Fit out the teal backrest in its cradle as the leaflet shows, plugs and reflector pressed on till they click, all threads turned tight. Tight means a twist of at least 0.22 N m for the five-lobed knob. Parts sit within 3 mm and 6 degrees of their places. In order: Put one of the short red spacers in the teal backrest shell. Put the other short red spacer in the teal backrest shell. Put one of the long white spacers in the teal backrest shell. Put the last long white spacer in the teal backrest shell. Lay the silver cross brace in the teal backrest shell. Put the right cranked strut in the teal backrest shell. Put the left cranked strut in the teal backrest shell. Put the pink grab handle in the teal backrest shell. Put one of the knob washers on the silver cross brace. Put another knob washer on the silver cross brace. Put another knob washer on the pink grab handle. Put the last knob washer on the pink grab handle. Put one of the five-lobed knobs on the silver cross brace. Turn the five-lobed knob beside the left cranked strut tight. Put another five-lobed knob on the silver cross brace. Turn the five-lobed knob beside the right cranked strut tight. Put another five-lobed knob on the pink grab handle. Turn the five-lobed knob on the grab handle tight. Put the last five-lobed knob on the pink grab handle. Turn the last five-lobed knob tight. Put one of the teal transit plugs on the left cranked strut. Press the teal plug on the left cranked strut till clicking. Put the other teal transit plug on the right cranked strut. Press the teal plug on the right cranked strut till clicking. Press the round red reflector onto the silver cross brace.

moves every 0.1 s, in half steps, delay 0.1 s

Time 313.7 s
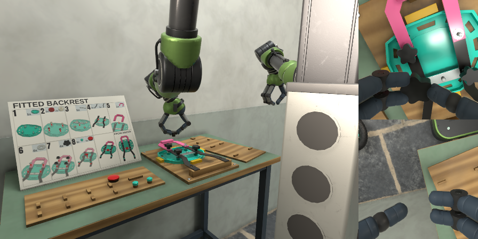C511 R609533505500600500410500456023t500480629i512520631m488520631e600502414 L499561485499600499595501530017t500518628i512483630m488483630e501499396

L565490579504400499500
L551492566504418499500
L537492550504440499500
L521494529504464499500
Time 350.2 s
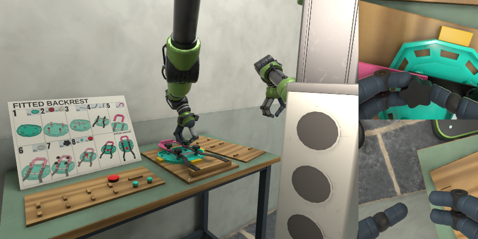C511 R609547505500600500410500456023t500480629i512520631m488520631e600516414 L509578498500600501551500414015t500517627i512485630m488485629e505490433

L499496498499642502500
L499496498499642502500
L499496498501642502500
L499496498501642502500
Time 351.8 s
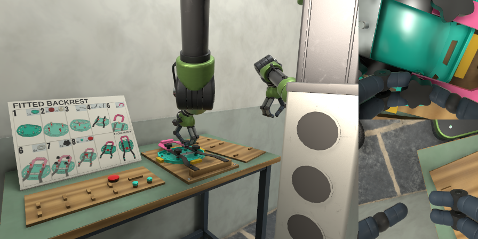C511 R609547505500600500410500456023t500480629i512520631m488520631e600516414 L509578498500600499430501572015t500517627i512485630m488485629e512511401

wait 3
Lt500487492i500514493m500511494
Lt500494497i500506497m500505498
Lt500501500i500500501m500500501
Lt500502500i500499500m500499500
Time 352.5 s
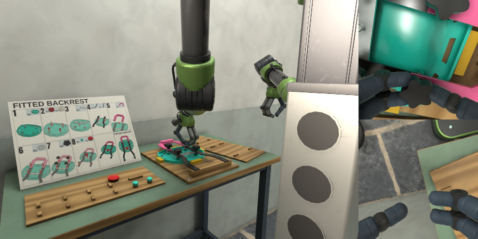C511 R609547505500600500410500456023t500480629i512520631m488520631e600516414 L509578499500600500431500573017t500518627i512484631m488485630e511511400

L500498500t500503500i500498500m500497500
Lt500503499i500497499m500496499
Lt500507501i500491499m500491500
Lt500508501i500491499m500490500
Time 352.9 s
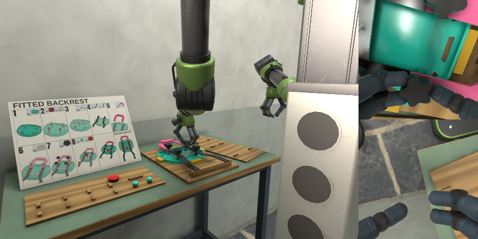C511 R609547505500600500410500456023t500480629i512520631m488520631e600516414 L509577499500600500432500573024t500522627i512480631m488481630e512511401

Lt500504502i500492499m500493501
Li500498500m500498501
L501498496t500499501i500502500m500502501
L497472490500498500500t500495500i500505500m500505500
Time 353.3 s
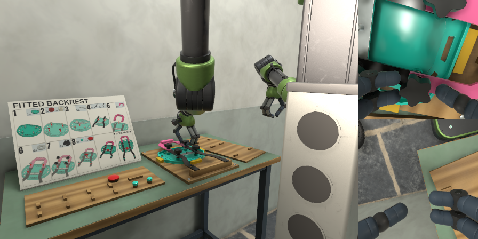C511 R609547505500600500410500456023t500480629i512520631m488520631e600516414 L509577499500600500432500573036t500527629i512473630m488474631e511511401

L492442481500492500500t500495500i500505500m500505500
L477434444500470500500t500495500i500505500m500505500
L458452398500446500500t500496500i500505500m500505500
L441476361500426500500t500499500i500501500m500501500
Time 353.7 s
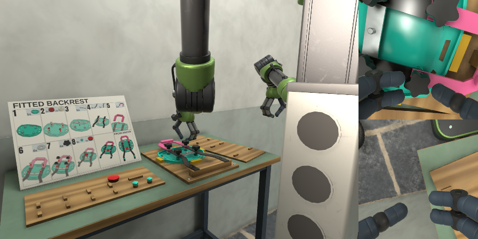C511 R609547505500600500410500456023t500480629i512520631m488520631e600516414 L507570494500600500426500567026t500522629i512478630m488479631e511513394

L432490345500418500500t500497499i500502500m500502499
L431496341498414501500t500499500i500500501m500501500
L431500341498414501500t500498499i500502499m500502499
L431500343498414501500t500500501i500501500m500501500
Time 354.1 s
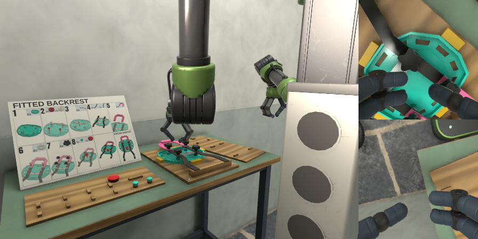C511 R609547505500600500410500456023t500480629i512520631m488520631e600516414 L496567469501600501404500527022t500520629i512480631m488481630e508517376

L431500343498414501500i500501500
L431500341498412501500
L433502340499414502500
L439522355499422502500
